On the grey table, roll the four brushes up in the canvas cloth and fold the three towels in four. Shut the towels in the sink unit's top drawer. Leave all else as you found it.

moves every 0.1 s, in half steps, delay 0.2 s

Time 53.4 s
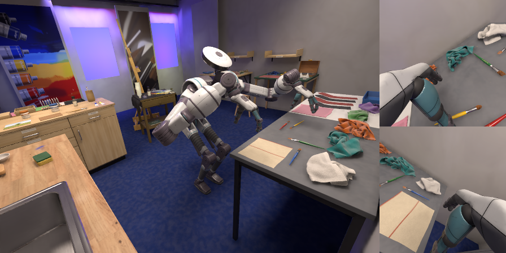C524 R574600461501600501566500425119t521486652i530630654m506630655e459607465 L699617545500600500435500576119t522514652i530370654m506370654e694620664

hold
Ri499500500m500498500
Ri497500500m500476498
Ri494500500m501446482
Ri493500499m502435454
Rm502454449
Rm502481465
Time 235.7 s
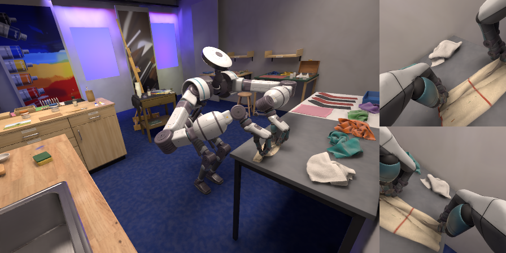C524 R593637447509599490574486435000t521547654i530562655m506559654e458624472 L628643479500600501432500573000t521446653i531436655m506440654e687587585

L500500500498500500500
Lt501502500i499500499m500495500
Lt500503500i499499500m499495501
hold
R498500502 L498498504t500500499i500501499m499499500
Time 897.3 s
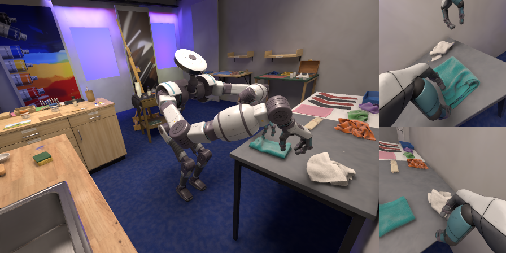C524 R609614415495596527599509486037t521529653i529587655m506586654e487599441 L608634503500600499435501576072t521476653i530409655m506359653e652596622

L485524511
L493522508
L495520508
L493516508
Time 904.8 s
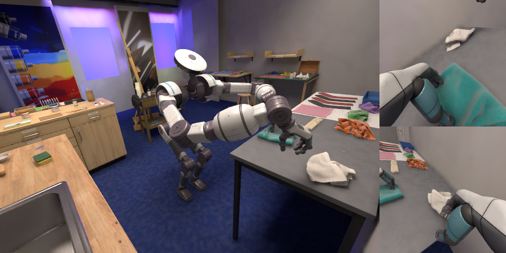C524 R609614415495596527599508486037t521529653i529587655m506586654e487599441 L649644513500600500435500576092t523498654i530386655m506386654e649596646

L542504551e486486553
L542506551e486486553
L542506551
L537504549
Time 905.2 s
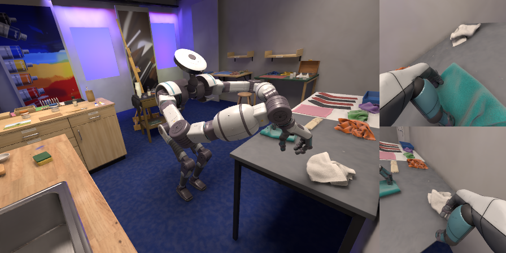C524 R609613415495596527599508486037t521529653i529587655m506586654e487598442 L657644522500600500435500576092t523498654i530386655m506386654e647593657

L529504546
L523504544
L523504544
L523504544
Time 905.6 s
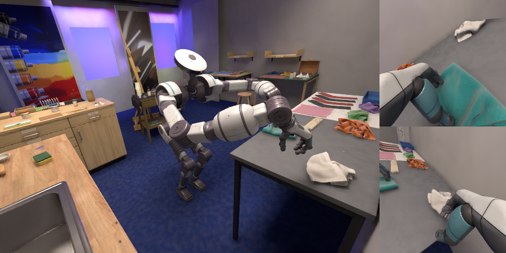C524 R609614415495596527599508486037t521529653i529587655m506586654e487599441 L663644532500600500435500576091t523498654i530386655m506386654e644591667

L523504546
L523504546
L525504544
L525504544500500502500
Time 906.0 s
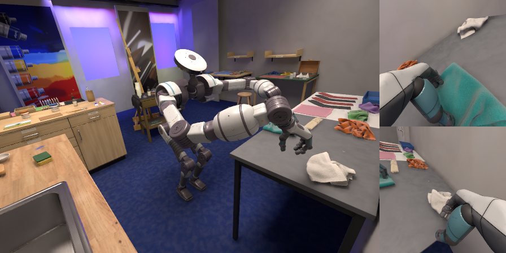C524 R609614415495596527599509486037t521529653i529587655m506586654e487599441 L668644541501600500435500576091t523498654i530386655m506386654e640588677

L521506542
L514506529
L507504513
hold
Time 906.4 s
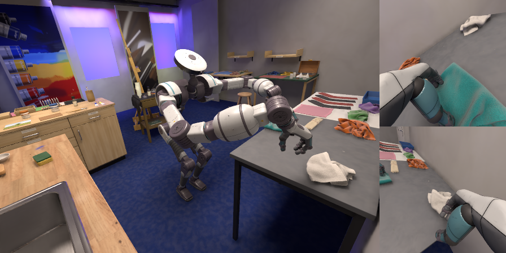C524 R609614415495596527599508486037t521529653i529587655m506586654e487599441 L672644549500600499435501576091t523498654i530386655m506386654e637586683

hold
L502478500
L502452500
L500436498
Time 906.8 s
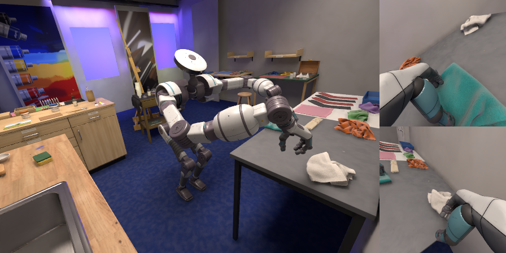C524 R609614415495596527599509486037t521529653i529587655m506586654e487599441 L672644549500600500435500576091t523498654i530386655m506386654e637586683

L498440496t500503499i500497500m500497500
L498460496t500504499i500496500m500495500
Lm500496500
hold
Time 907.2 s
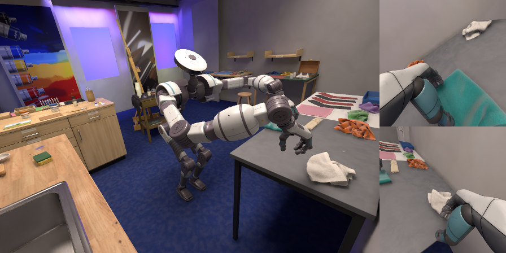C524 R609614415495596527599509486037t521529653i529587655m506586654e487599441 L672631548500600500435500576096t521500653i530383655m506384655e637585683

hold
L505496490498500502500t500496500i500501500m500502500
L510492479496500504500t500493500i500505500m500505500
L515486461493500508500t500490500i500508500m500508500e516500471
